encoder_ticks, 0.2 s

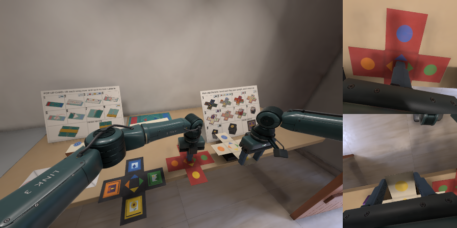R joints 112 69 -120 109 94 -79 -154, 417 -350 873, 0 -1 -100, -20 98 -1, 65. L joints 82 -12 -93 53 -96 83 68, 488 -118 813, 0 -1 -100, 5 -100 1, 0. Torso joints 324. Base. Camera 119 -6 1277, 86 -6 -50, -6 -100 0
3321,2834,685,3291,3115,1147,301,65,2976,1916,988,2656,959,2995,2824,0,324,0,0,2048

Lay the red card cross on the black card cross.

3321,2834,686,3290,3115,1147,300,63,2972,1914,987,2652,962,2996,2818,1,324,0,0,2048
